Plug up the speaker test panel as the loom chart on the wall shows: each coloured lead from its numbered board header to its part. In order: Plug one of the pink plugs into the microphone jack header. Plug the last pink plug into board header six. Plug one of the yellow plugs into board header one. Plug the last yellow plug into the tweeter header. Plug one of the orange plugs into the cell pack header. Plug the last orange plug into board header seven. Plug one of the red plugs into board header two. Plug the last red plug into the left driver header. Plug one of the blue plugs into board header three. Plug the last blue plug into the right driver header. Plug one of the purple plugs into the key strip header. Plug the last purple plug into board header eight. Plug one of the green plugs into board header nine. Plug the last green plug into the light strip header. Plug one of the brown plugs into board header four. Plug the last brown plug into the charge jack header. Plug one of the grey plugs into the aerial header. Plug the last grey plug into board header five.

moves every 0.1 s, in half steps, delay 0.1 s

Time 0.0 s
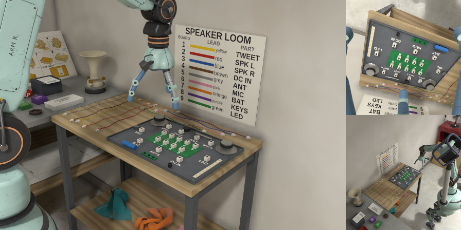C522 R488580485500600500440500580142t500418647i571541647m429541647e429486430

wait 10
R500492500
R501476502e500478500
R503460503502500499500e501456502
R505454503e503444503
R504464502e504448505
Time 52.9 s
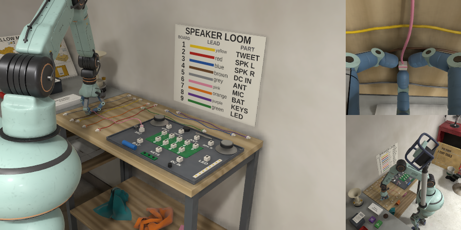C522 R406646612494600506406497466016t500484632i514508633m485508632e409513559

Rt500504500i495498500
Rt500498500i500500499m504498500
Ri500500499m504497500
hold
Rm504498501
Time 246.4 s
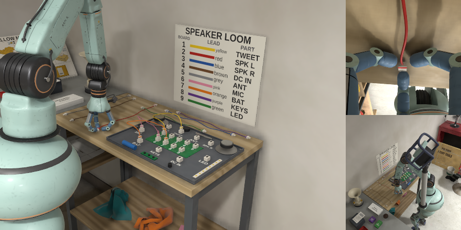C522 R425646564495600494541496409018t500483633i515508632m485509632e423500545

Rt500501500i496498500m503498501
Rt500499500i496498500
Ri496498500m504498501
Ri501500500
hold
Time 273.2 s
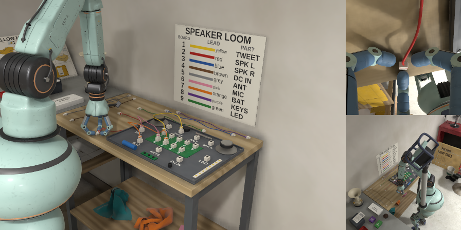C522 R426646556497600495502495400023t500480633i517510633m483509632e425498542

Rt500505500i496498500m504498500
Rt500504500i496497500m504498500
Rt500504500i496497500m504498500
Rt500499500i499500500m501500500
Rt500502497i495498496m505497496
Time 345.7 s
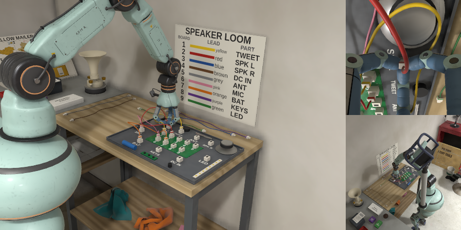C522 R496640570503600498595498530003t500488631i508509631m496502629e454511534

R500498500493502492500t500507497i492491494m503498497
hold
R497500503
R495500507
R495498507
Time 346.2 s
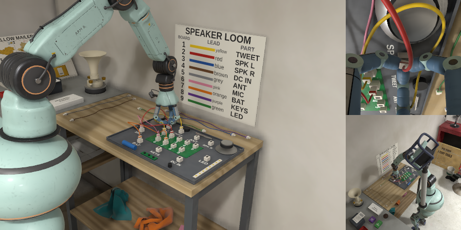C522 R496640569507600494596495529004t500488632i508509632m495503629e453511535

R495494504500500503500
R497490500507500508500
R503490497510500512500
R506490495508500509500
R506492495504498505500
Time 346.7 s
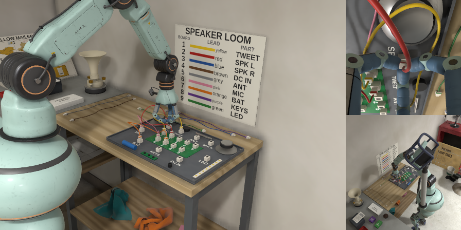C522 R496638570501600499596499529004t500488632i508509632m495503629e454509532

R506496495
R505500496
R503500497
hold
hold
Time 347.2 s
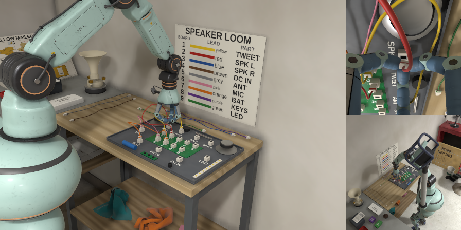C522 R497637569500600500595500530004t500488632i508509632m495503629e454509532

hold
R499502498507494508500
R500502497513490518500i493491494m503498497
R505502496516488521500
R503504497516486521500i492491494m504498497
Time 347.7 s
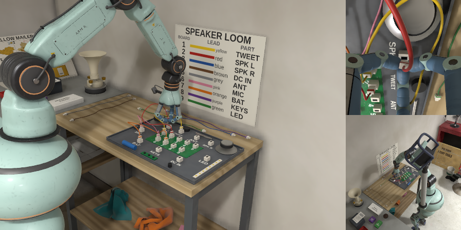C522 R497638569490599507593507536004t500488632i508509632m495503630e458511529

R502506499516486521500i493491494m503498497
R502508499514486519500
R502508499510492512500i492490493m504498496
R502506499t500508495i491490492m505497495
R499504498501500502500t500507496i492490494m504498497
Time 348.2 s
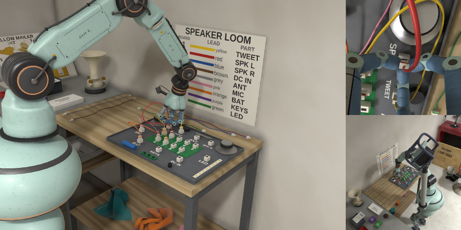C522 R497639569476596515588514545004t500488632i507509632m495503630e463515527

Rt500508496i491490493m505497496
Rt500509495i491489492m506497495
hold
R500502500499500498500t500508495i492490493m505497496
R500500500492502491500m504498496
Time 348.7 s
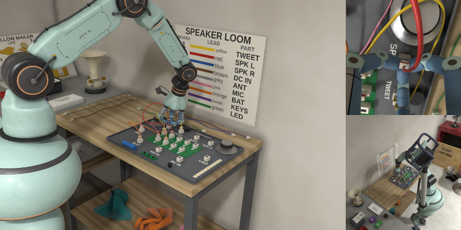C522 R497639569477596515588514546003t500488632i507509632m495503630e463515527

R497498500487504482500t500507496i493490494
R496498501485504476500t500506497i494491495m502499498
R497498503485504476500t500505497i496492496m501500498
R500500503482504476500i495492496
R498500501482504476500t500505497i496492496m501500499
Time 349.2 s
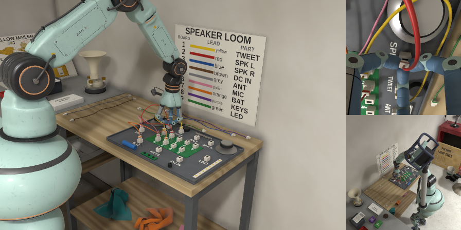C522 R497639569496600501591503541004t500488633i507510632m494503630e456511531

R497498503483504478500t500506496i495492495m503499498
R497500503483504475500
R497502503483504475500t500506497i495492496m502499499
R497500503484504479500i495491495m503499498
R498500501490502488500t500507496i494491494m503498497
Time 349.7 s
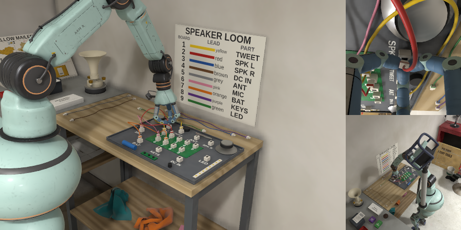C522 R497639569518597486592489539004t500488633i507510633m494503630e450510537

Rt500506497i496492496m502499499
R502500499499500498500t500505497m501500499
hold
hold
Ri497493497
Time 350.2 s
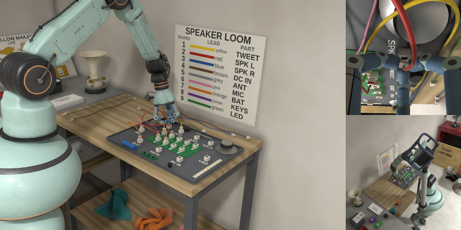C522 R497639569520597484591488539004t500488633i507510633m494503630e449511538

R500502500m501500499
R500504500
R500506500
hold
R500502500
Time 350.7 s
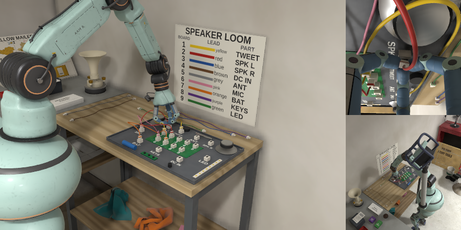C522 R497640569520597484591488539005t500488633i507510633m494503630e450511538

hold
R500502500
hold
R500500500
hold
hold
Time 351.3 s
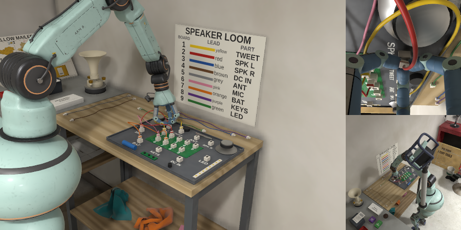C522 R497640569520597484591488539005t500488633i507510633m494503630e450511539

hold
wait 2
Ri496494496
Rt500503498i498495497m499501500
Rt500497499i504499499m493504501
Rt500492500i508502500m489507502
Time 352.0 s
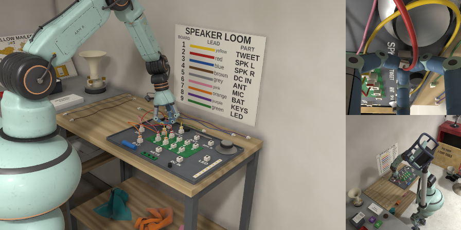C522 R497640569520597484591488539007t500487633i508510632m492504631e450511539

Rt500492500i509502500m490506502
Rt500494500i509501500
Rt500498500i505500501
Ri502499500
hold
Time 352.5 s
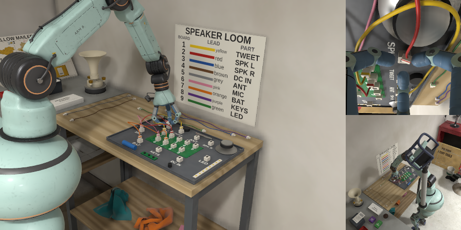C522 R497640569520597484591488539025t500479633i518511633m483510633e450511539

hold
R498500504502506490500
R497500505504512480500
R495500507504514478500
R495502507506514479500
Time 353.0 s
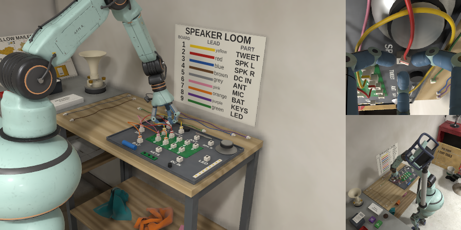C522 R497640569529594484592477532025t500479633i518510632m483510633e447511540

R495502507506510482500
R498502504502508487500
R500500503
hold
R500500500502500499500
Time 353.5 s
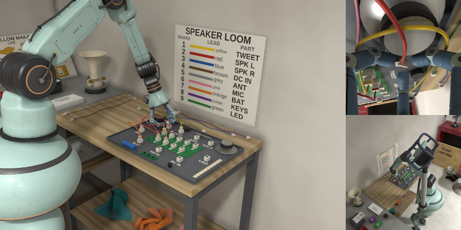C522 R496640571537592485591467526025t500479633i518510632m483510633e445511542

hold
hold
Rt500506500i496498500m504498500
hold
Ri496498500m504498500
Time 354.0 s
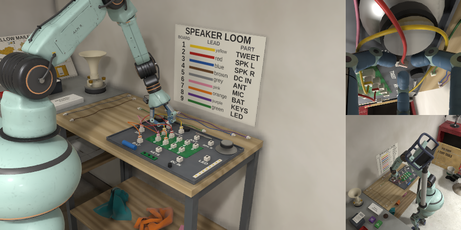C522 R496640571538591485591467525019t500484633i516509632m485509633e445511542

Rt500504500i496498500m504497500
Rt500504500i496498500m504497500
Rt500499500i501500500m504497500
Rt500502498i497498498m503499498
R500500500t500505497i493495495m505498496
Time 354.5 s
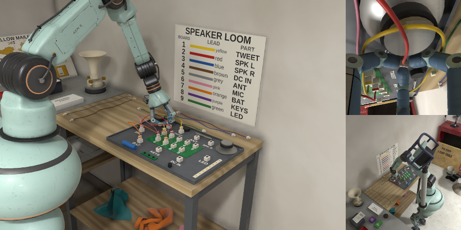C522 R496640571538591485591467525012t500486633i514508633m490505632e445511542

Rt500507496i490494494m507496495
hold
Rt500505497i493495495m504498497
Rt500504498i494496496m502498498
hold
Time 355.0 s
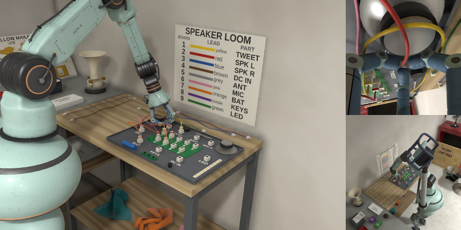C522 R496640571538591485591467525008t500488632i512508632m492505631e445511542

hold
Rm503498498
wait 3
R502496499506498513500
R502490499511496525500
R503488497515494532500
